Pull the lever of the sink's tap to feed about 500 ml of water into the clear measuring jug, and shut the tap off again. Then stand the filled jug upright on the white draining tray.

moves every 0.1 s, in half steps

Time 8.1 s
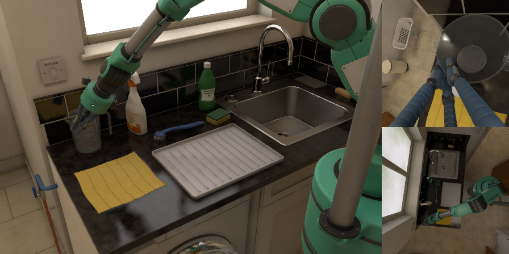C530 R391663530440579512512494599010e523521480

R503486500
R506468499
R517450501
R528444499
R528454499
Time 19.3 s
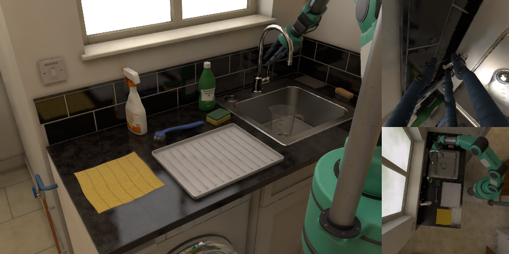C530 R594655676454581536589540524039e622526543

R495510504
hold
Re499504492
R500498500500500500469
hold
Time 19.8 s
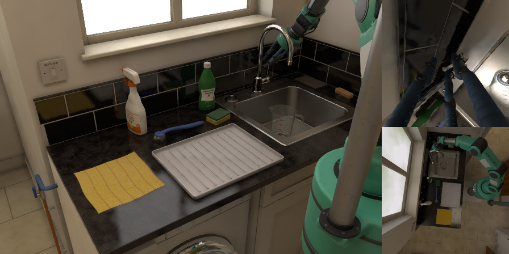C530 R593657677454581536589540524039e622528543

hold
hold
hold
hold
hold
hold
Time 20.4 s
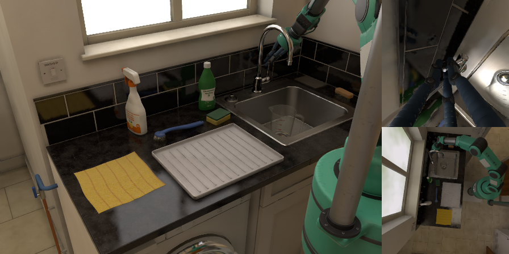C530 R593657677454581536589539524014e622528543

R504500488502500501500
R511502476
R520506460
R525512454
R526518452
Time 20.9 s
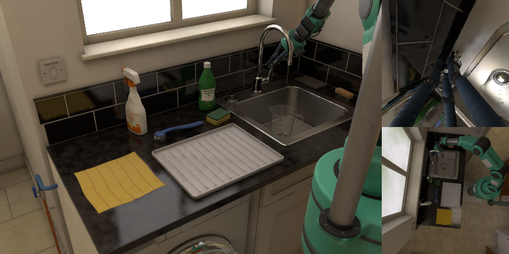C530 R597658671455580540589538525015e624524539

R525522454
R519524459
R512518471
R505510481
hold
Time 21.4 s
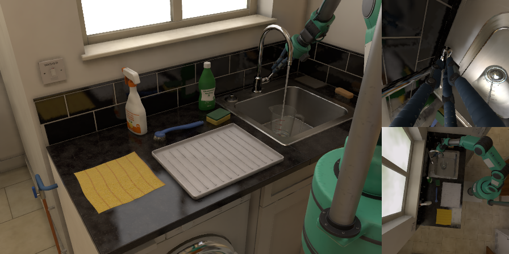C530 R601662665455581539589538524012e625523536

hold
R497504490496496502495
hold
hold
hold
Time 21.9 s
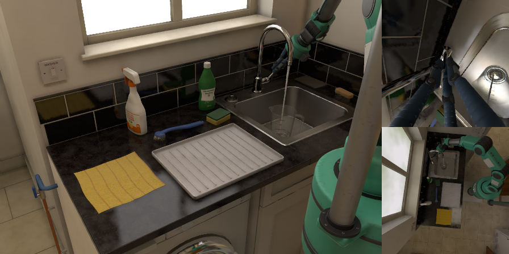C530 R601662665455580539589538524012e626523536

hold
hold
hold
hold
hold
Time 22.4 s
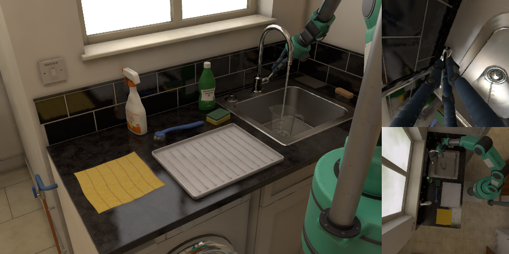C530 R601662665455580539589538524012e626523536

hold
hold
hold
hold
hold
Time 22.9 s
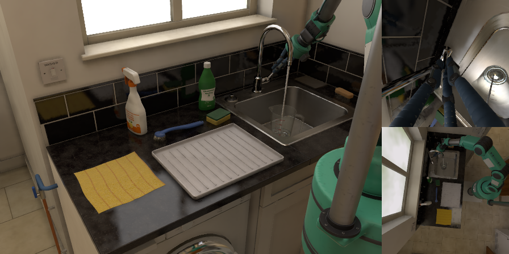C530 R601662665455580539589538524012e626523536

hold
hold
hold
hold
hold
